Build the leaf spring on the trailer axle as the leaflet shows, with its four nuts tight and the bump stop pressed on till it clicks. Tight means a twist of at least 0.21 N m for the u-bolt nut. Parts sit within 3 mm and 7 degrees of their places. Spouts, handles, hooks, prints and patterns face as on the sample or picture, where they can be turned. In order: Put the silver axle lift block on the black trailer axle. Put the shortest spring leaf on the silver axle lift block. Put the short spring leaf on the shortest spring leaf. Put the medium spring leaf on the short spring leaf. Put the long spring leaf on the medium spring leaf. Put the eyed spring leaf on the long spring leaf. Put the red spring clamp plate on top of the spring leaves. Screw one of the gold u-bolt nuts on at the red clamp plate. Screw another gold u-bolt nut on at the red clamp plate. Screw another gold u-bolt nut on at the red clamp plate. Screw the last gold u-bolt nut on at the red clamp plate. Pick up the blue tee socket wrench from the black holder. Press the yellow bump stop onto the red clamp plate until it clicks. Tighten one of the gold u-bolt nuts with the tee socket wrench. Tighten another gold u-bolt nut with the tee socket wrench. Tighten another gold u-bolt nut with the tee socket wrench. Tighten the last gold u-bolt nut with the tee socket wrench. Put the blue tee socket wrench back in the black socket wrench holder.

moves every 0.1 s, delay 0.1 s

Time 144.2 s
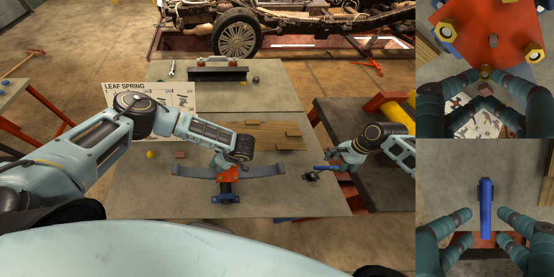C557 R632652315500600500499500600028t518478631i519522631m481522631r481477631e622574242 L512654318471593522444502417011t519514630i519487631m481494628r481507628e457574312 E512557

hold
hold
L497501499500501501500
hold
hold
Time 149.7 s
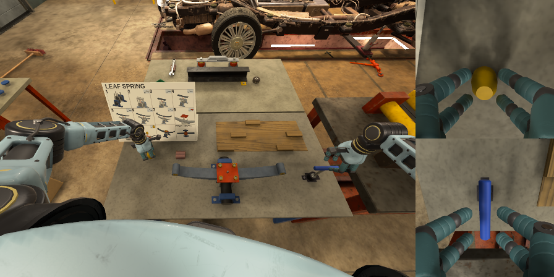C557 R632652315500600500499500600028t518478631i519522631m481522631r481477631e623574242 L424689346500600499534499406031t519523631i519477631m481477631r481523631e404579296 E512557

L500504499
hold
L500500499
hold
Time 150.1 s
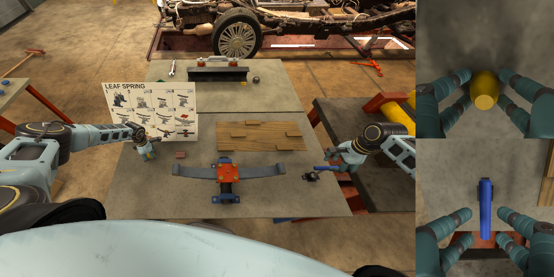C557 R632652315500600500499500600028t518478631i519522631m481522631r481477631e623574242 L424692346500600500534500406031t519523631i519477631m481477631r481523631e406581296 E512557

hold
R500508499
R500517499
R500525499
R499527499
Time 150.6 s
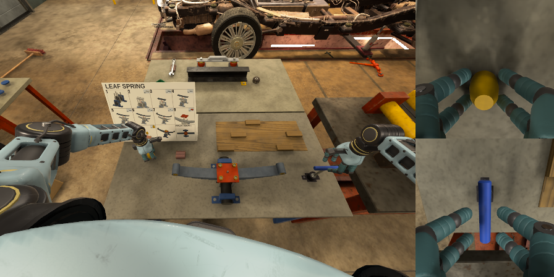C557 R633655315500600500499500600028t518478631i519522631m481522631r481477631e622575243 L424691346500600500534500406031t519523631i519477631m481477631r481523631e406581296 E512557

R499522500
R499515499
R500508499
hold
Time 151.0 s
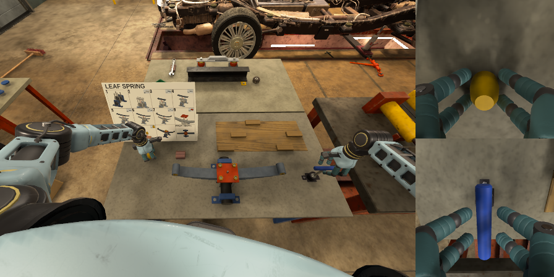C557 R633662315500600500499500600028t518478631i519522631m481522631r481477631e620578245 L424692346500600500534500406031t519523631i519477631m481477631r481523631e406581296 E512557

hold
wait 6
Rt501504501i500494500m500495500r500505500 Lt500495500i500505500m500505500r500496500
hold
Rt500504500i500494500m500494500r500505500 Lt500495500m500505500r500496500
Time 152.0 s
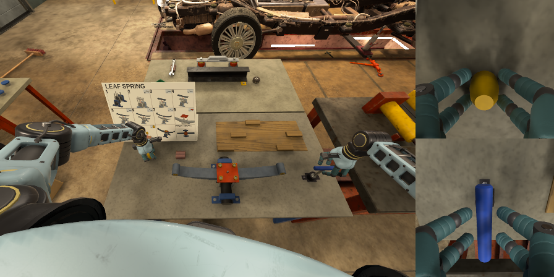C557 R633663315500600500499500600026t518479631i519521631m481521631r481478631e620579245 L424692346500600500534500406029t519522631i519477631m481478631r481522631e406581296 E512557

Rt500506500i500494500m500494500r500505500 Lt500495500i500505500m500505500r500496500
Rt500506500i500494500m500494500r500505500 Lt500495500i500505500m500505500r500496500
Rt500501500i500499500m500499500r500505500 Lt500495500m500505500r500496500
R500500499t500510495i500483492m500484493r500515494 Lt500499500i500499500m500501500r500496500
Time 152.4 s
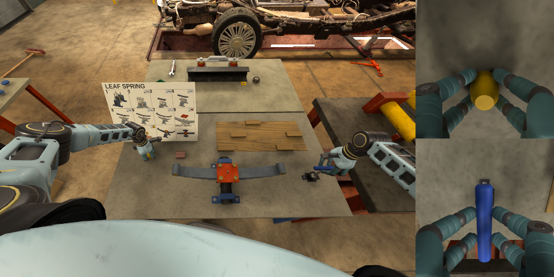C557 R633663315500600500499500600016t519484632i519516632m481516632r481483631e620579245 L424692346500600500534500406017t519516631i519483631m481484631r481517631e406581296 E512557

Rt500521489i500468481m500469482r500530483 Lt500498499i500501500m500502499r500499500
Rt500528484i500458470m500459471r500539473 Lt500488495i500518493m500518492r500485494
Ri500460471 Lt500478489i500532483m500532482r500471484
Rt500526485i500460471 Li500530483r500472484
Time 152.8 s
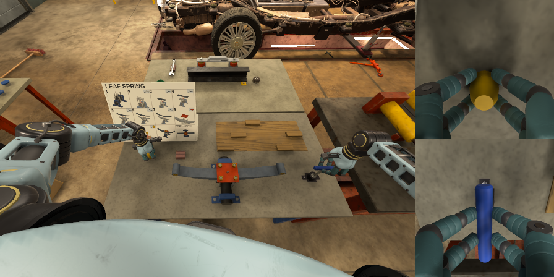C557 R633663315500600500499500600012t519486630i519514631m481514631r481486631e620579245 L424692346500600500534500406013t519514631i519485631m481486631r481514631e406581296 E512557

Li500527485m500528484r500474485
R500496498 L500497499i500527485e500496502
R500491498 L500492499e497493502
R499482499 L501483498502499499500t499483492e490486500
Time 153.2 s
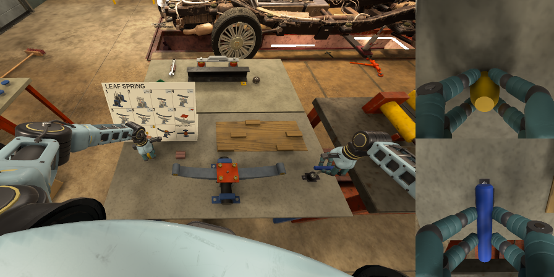C557 R633663315500600500499500600012t519486630i519514631m481514631r481486631e620579245 L424691346500600500534500406008t519511630i519488630m481489630r481512630e406581296 E512557

R499472499 L504472496504496499500e481479494
R492465494501494499500 L508461491510491499500
R481463485504483497500 L516454485519486500500t499481491i500529483m500529483r500473484
R469466477507471494500 L526449480524481499500t499479489i500532480m500532480r500469481
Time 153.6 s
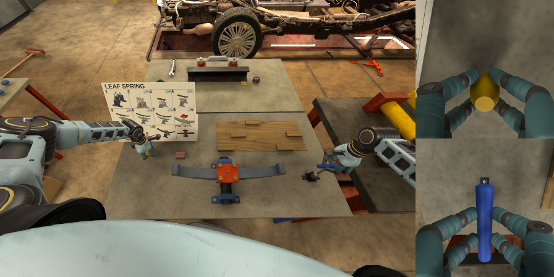C558 R632656314501600500497500600012t519486630i519514631m481514631r481486631e622575242 L425683345500600505538504408008t519511630i519488630m481489630r481512630e399574294 E512557

R461472470509462490500 L534448477523478497500t499476487i500535476m500535476r500466477
R457477467508456489500 L538448477516476494500t499475486i500536474m500536474r500465475
R456481468506453491500 L539450477508475490500
R457483470503452495500 L539453477501475485500t499476486
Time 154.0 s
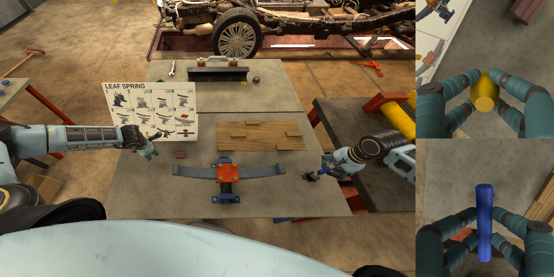C557 R621645307509599511460493591012t519486630i519514631m481514631r481486631e627566229 L435666339498596529559525423007t519511629i519488630m481489630r481512629e389566286 E512557

R459485471501451499500 L539455477497476480500
R460486473499450501500 L539456476492477477500
R461486474499450501500 L539456475487478475500
R460486477499450501500 L538457475480479475500
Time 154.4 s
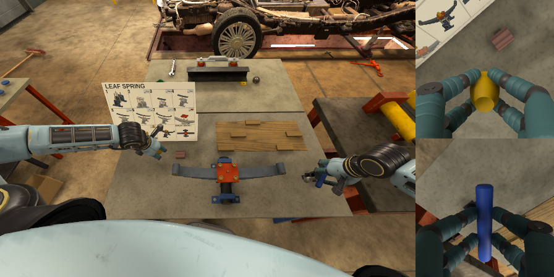C557 R607640297505598518417494555012t519486630i519514631m481514631r481486631e628558220 L449651332509595529581510443006t520510629i519488630m481489630r481512629e385562281 E512557

R460486480499450501500 L538458476473482474500
R460486484498450501500 L535461479472485474500
R459486487498450500500 L533464482476488477500
R458486491499450500500 L527471485482491482500
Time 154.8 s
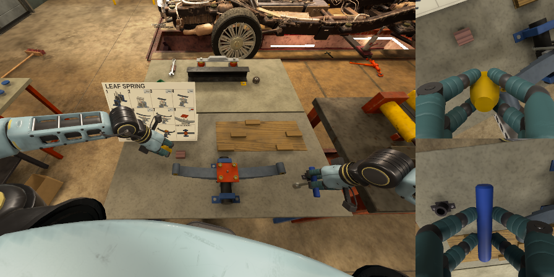C557 R594636291494598517400494501012t519486630i519514631m481514631r481486631e629554217 L462637323532594508590473465006t520510629i519488630m481489630r481512629e384559280 E512557

R458485493500450500500 L519478489489494488500
R458485496501451500500 L511487492
R457485499502451499500e498520525 L505493496497498497500
R457486502503451499500e496521531 L502497498
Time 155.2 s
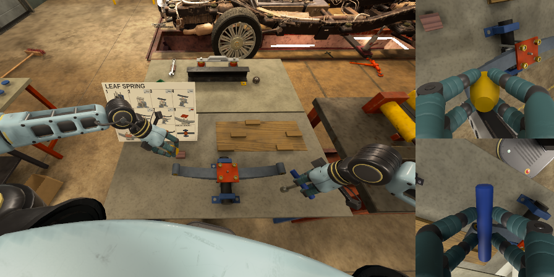C557 R580631288487599510416494446012t519486630i519514631m481514631r481486631e629558221 L469629319546589497586454478006t520510629i519488630m481489630r481512629e383558279 E512557

R456486506504451498500
R456486509505451498500t500525486r500538473
R455485511506451498500
R454485513506451498500
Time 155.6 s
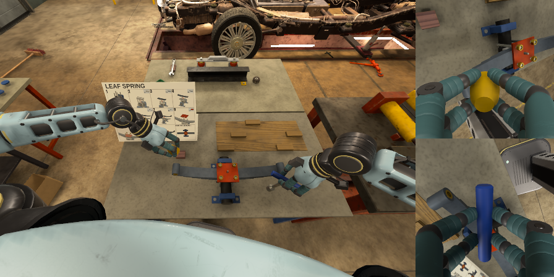C557 R565627290484599505459498409012t519486630i519514631m481514631r481486631e627566232 L470628319547588496586453480006t520510629i519488630m481489630r481512629e384558279 E512557

R453485515506452497500
R451486516505452494500
R449487518504453490500
R449489518502456488500 Lt498477487i501536474m501536474r501465476
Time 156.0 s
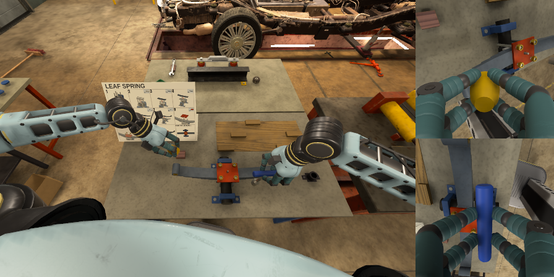C557 R550622295486599503515505401012t519486630i519514631m481514631r481486631e620574250 L470628319547588496586453480006t520510629i519488630m481489630r481512629e384558279 E512557

R450494517501461489500
R459500513500470492500
R474506507500482495500
R488508502 Li501536474m501536474r501465476
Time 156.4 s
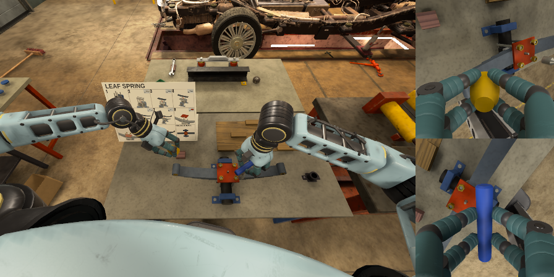C557 R534620301498600500559501419012t519486630i519514631m481514631r481486630e604577270 L470628318547588496586453480006t519511629i519488630m481489630r481511629e384558278 E512557

Li501536474m501536474r501465476
Li501536474m501536474r501465476
Li501536474m501536474r501465476
R501499499500500501500 Li501536474m501536474r501465476
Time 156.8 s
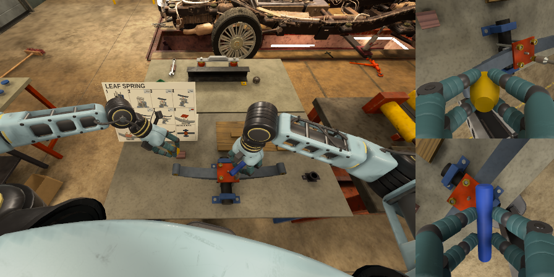C557 R531623302500600500564500424012t519486630i519514631m481514631r481486630e601578273 L470628318547588496586453480006t519511629i519488630m481489630r481511629e384558279 E512557

Li501536474m501536474r501465476
Li501536474m501536474r501465476
Li501536474m501536474r501465476
Li501536474m501536474r501465476
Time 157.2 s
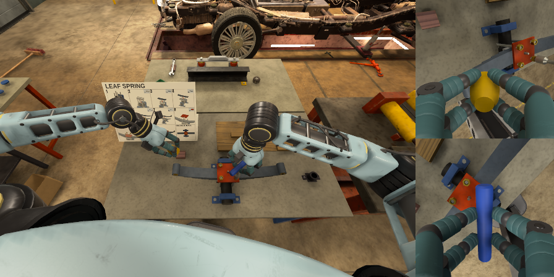C557 R531623302500600500565500424012t519486630i519514631m481514631r481486630e601578273 L470628318547588496586453480006t519511629i519488630m481489630r481511629e384558279 E512557

L502499498i501536473m501536474r501465475
R502499498 Li501536473m501536474r501465475
Li501536474m501536474r501465475
Li501536474m501536474r501465475
R501499499t500524487i500459470 Li501536474m501536474r501465475
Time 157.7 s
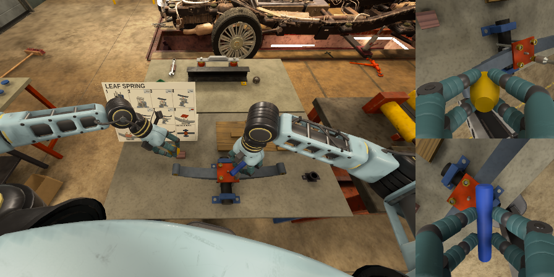C557 R531623302500600500564500424012t519486630i519514631m481514631r481486630e601578273 L470628318547588496586453480006t519511629i519488630m481489630r481512629e384558279 E512557

Li501536474m501536474r502465475
Li501536474m502536474r502465475
Li502536474m502536474r502465475
R500500498500505500500 Li502536474m502536474r502465475
R499502497500509500500 Li502536474m502536474r502465475
R499506497500509500500 Li502536474m502536474r502465475
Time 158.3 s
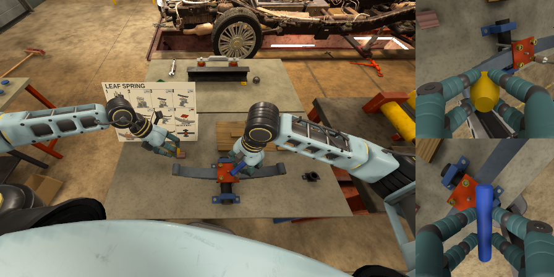C557 R531623302500600500562500422012t519486630i519514631m481514631r481486631e601578273 L470628318547588496586453480006t519511629i519488630m481489630r481512629e384558279 E512557

R500508498500509500500 Li502536473m502536473r502465475
R500506498500525500500 Li502536473m502536473r502465475
R500503499501546500500 Li502536474m502536474r502465475
R500501499501561500500 Li502536474m502536474r502465475
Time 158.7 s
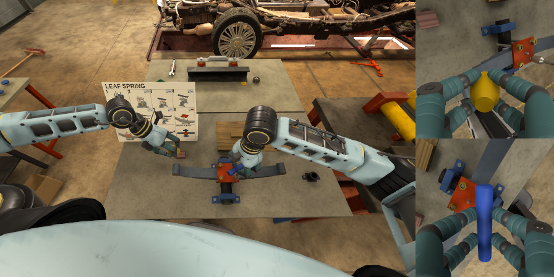C557 R531625302500600500545500411012t519486630i519514631m481514631r481486630e601579272 L470628318547588496586453480006t519511629i519488630m481489630r481512629e384558279 E512557

R500500499501568500500 Li502536474m502536474r502465475
R500499499500570500500e498503500 Li502536474m502536474r502465475
R500499499500571500500 Li502536474m502536474r502465475
R500499500500571500500e500497502 Li502536474m502536474r502465475
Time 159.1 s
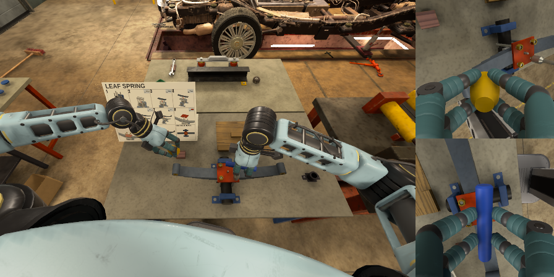C557 R530626302500600500470500405012t519486630i519514631m481514631r481486631e600583271 L470628318547588496586453480006t519511629i519488630m481489630r481512629e384558279 E512557

R500499499501571500500e499498502 Li502536474m502536474r502465475
R500499499501571500500e499499501 Li502536474m502536474r502465475
R500499499501571500500e500498502 Li502536474m502536474r502465475
R500499499500572500500 Li502536474m502536474r502465475
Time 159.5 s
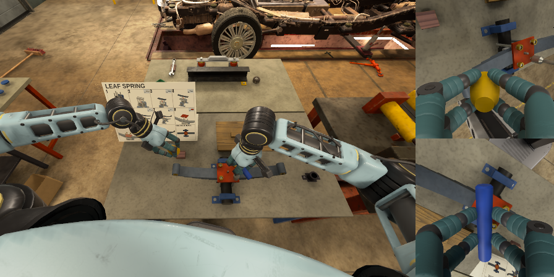C557 R530626302500600501409500458012t519486630i519514631m481514631r481486631e599583271 L470628318547588496586453480006t519511629i519488630m481489630r481512629e384558279 E512557

R501499500500572500500e500498502 Li502536474m502536474r502465475
R501499500500571501500 Li502536474m502536474r502465475
R501499500501571500500e501497501 Li502536474m502536474r502465475
R501499499501571500500e500498501 Li502536474m502536474r502465475
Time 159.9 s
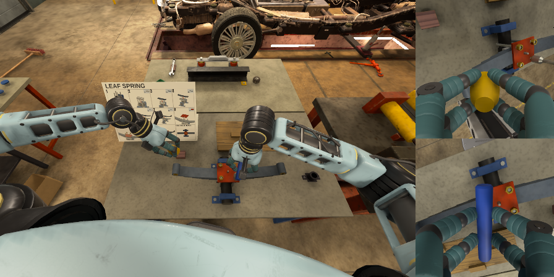C557 R530626302500600500408500539012t519486630i519514631m481514631r481486630e599583271 L471628318547588496586453480006t519511629i519488630m481489630r481512629e384558279 E512557

R501499499501571500500e500499501 Lt498477488i502536474m502536474r502465475
R501499499501571501500e501497501 Li502536474m502536474r502465475
R501499499501571501500 Li502536474m502536474r502465475
R501499499501572501500e500500499 Lt498477487i502536473m502536474r502465475
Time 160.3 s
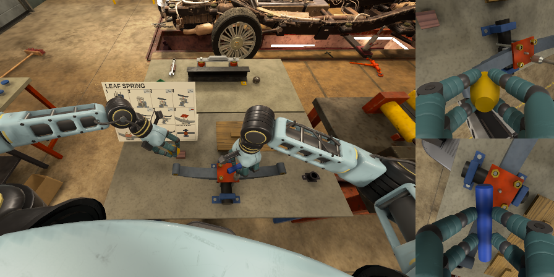C557 R530626303501600500466500594012t519486630i519514631m481514631r481486630e599582272 L471628318547588496586453480006t519511630i519488630m481489630r481512629e384558279 E512557

R501499498500572500500e500501499 Li502536474m502536474r502465475
R501499498500571500500e500500500 Li502536474m502536474r502465475
R501499498501571500500e501499500 Li502536474m502536474r502465475
R501499499501571501500 Li502536474m502536474r502465475
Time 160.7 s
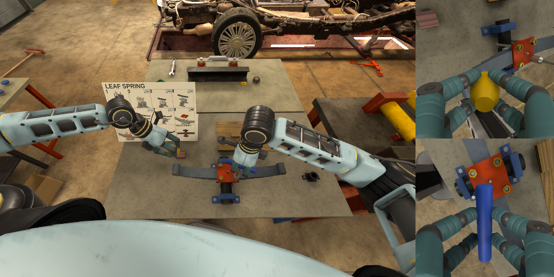C557 R531626303501600499547500588012t519486630i519514631m481514631r481486630e599583271 L470628318547588496586453480007t519511630i519488630m481489630r481512629e384558279 E512557

R501499499501571501500e499507496 Li502536474m502536474r502465475
R501499498501571501500 Li502536474m502536474r502465475
R500498498501567500500 Li502536474m502536474r502465475
R500494498501546500500 Li502536474m502536474r502465475
